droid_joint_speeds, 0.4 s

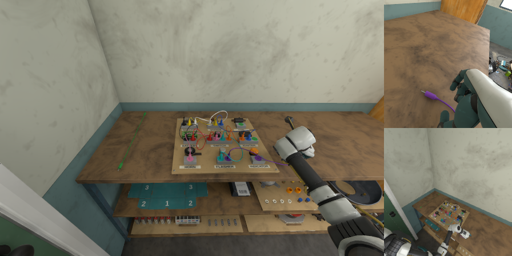R joints 15 53 85 13 -83 103, 452 -664 33, 36 -7 -93, -18 -98 0, 27, tips 16 18 107, 17 77 108, 7 44 74, -10 40 66, -21 39 60. Torso joints 309. Base. Head -17 33. Camera 107 -32 561, 76 -24 -60, -29 -96 1

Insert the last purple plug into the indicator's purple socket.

[0.36, -0.25, -0.48, -0.28, 0.16, -0.18, 0.81, 0.003, 0.013, -0.004, 0.000, -0.022, 0.000, 0.000, 0.000, 0.000, 0.000, 0.000, 0.000, 0.000, 0.000, 0.000, 0.000, 0.000, 0.000, 0.000, 0.00, 0.00]
